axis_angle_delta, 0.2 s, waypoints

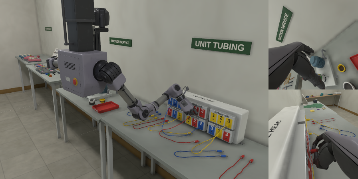R 577 -489 122, 57 -22 -79, -54 -83 -16, 0, tips 8 44 105, 22 61 110, 5 45 63, -12 43 56, -28 40 51. L 465 482 297, 9 34 -94, -98 -12 -14, 96, tips 15 12 123, 26 -105 124, 5 -106 125, -16 -106 122, -40 -102 103. Base. Camera -692 -1105 730, 69 66 -31, 69 -72 1

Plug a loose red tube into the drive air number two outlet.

right position: 2.1 0.5 0.9; rotation: -0.07 -0.99 -0.14 3.6; gripper: 0.0; thumb: 1.4 2.2 -1.9; index: -0.3 -3.3 -2.6; middle: 0.0 0.0 0.0; ring: 0.0 -0.1 0.0; little: 0.0 -0.1 0.1
left position: -0.1 0.0 0.0
base: 0.0 0.0 0.0
